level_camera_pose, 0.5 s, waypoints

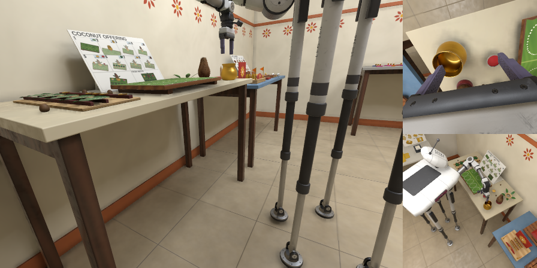R 154 -78 1208, 0 100 -1, -52 0 -85, 110. Base. Camera 866, -2 33 94, 100 5 0
R539481552500600499448500415110 B500500500

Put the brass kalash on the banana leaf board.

R539480552 B502451500
